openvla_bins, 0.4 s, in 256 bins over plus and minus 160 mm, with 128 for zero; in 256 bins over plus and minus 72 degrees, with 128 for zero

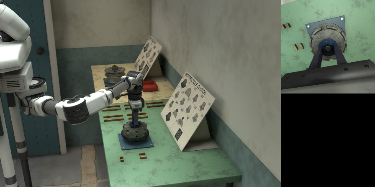R -27 135 1616, 1 93 38, -21 -37 91, 35. Base. Camera 848, -1 -93 -38

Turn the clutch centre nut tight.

128 128 128 127 49 96 81 128 128 128
